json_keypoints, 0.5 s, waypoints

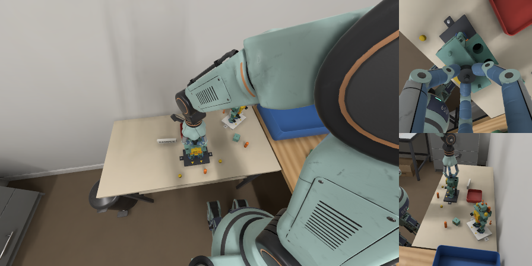R 325 209 183, 1 0 -100, 47 -88 0, 20, tips 0 -17 146, 17 9 146, -16 9 145. Base. Camera 42 206 705, 53 -3 -85, -6 -100 0
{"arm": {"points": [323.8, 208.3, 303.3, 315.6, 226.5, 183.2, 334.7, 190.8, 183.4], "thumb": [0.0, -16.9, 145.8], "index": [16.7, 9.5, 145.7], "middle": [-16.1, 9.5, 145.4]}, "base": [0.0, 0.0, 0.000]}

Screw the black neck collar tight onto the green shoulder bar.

{"arm": {"points": [326.3, 210.0, 302.2, 333.7, 220.4, 182.2, 320.9, 197.9, 182.2], "thumb": [0.0, -3.4, 139.3], "index": [-2.9, -1.2, 135.0], "middle": [1.4, 0.2, 135.8]}}
